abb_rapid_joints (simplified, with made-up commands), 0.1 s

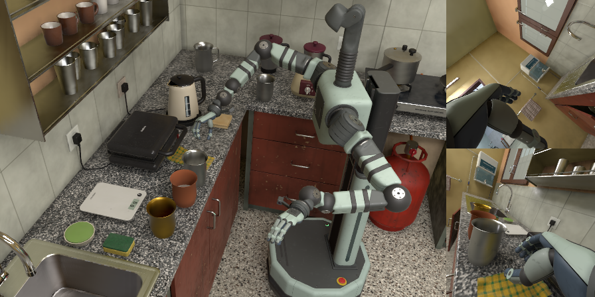R joints 106 32 46 92 -6 2 -40, 597 -30 130, 4 58 -81, 89 35 29, 33, tips 13 16 105, 18 61 105, 4 62 105, -10 62 102. L joints 120 125 44 127 -42 55 -132, 357 617 208, 44 62 -65, -37 -53 -76, 81, tips 13 10 103, 18 -89 104, 3 -90 105, -11 -90 102. Torso joints 727. Camera 528 1511 1220, -1 -80 -60, -100 0 1
T_ROB_R: MoveAbsJ [106.4,31.8,45.9,92.1,-6.2,1.6,-39.6], v10, fine, tool0;
T_ROB_R: g_MoveTo 32.7;
T_ROB_R: Set_thumb [13.0,16.2,104.5];
T_ROB_R: Set_index [17.7,61.3,105.4];
T_ROB_R: Set_middle [3.6,61.8,105.2];
T_ROB_R: Set_ring [-10.4,61.7,102.1];
T_ROB_L: MoveAbsJ [119.6,124.6,44.1,126.9,-41.8,55.3,-132.3], v10, fine, tool0;
T_ROB_L: g_MoveTo 80.6;
T_ROB_L: Set_thumb [12.6,10.3,103.3];
T_ROB_L: Set_index [17.7,-89.0,104.3];
T_ROB_L: Set_middle [3.4,-89.5,105.3];
T_ROB_L: Set_ring [-10.6,-90.1,102.1];
Set_torso [727.2];

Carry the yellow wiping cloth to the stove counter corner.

T_ROB_R: MoveAbsJ [109.5,28.1,42.7,84.7,-4.6,-10.2,-46.1], v300, fine, tool0;
T_ROB_R: g_MoveTo 27.2;
T_ROB_R: Set_thumb [13.0,17.2,104.5];
T_ROB_R: Set_index [17.8,60.4,105.4];
T_ROB_R: Set_middle [3.6,60.8,105.2];
T_ROB_R: Set_ring [-10.4,61.1,102.1];
